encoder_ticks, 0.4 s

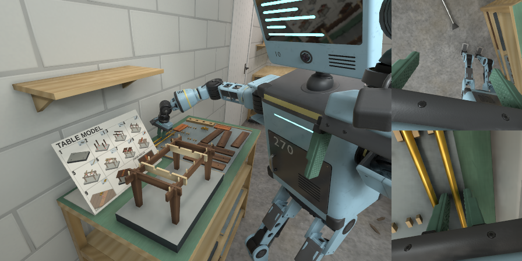R joints 93 84 -97 70 -92 58 -50, 398 -721 27, 14 -17 -97, 61 -76 22, 22. L joints 150 55 -95 98 120 -115 49, 400 318 440, 0 0 -100, 0 -100 0, 110. Torso joints 470. Base. Camera 662 416 621, -37 -83 -43, -92 40 1
3105,3006,941,2845,998,2709,1477,22,3759,2670,966,3160,3414,739,2606,110,470,0,0,2048

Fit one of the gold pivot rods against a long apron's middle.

3105,3006,941,2844,998,2709,1476,0,3759,2670,966,3160,3414,739,2606,110,470,0,0,2048
